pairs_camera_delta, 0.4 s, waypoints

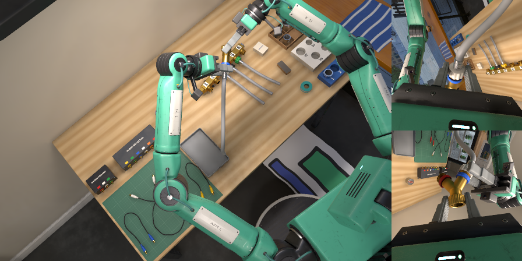R 101 -267 1134, -63 71 32, -13 30 -94, 33. L 94 -193 1126, 78 -3 63, -62 15 77, 33. Camera 2332, -11 -35 -93

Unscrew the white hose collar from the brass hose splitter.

R: position x=+1 y=-1 z=-2 rotation rx=-0.9 ry=-0.3 rz=-0.2 grip=-33 | L: position x=+1 y=+1 z=+3 rotation rx=-6.7 ry=+42.2 rz=-13.8 grip=-8
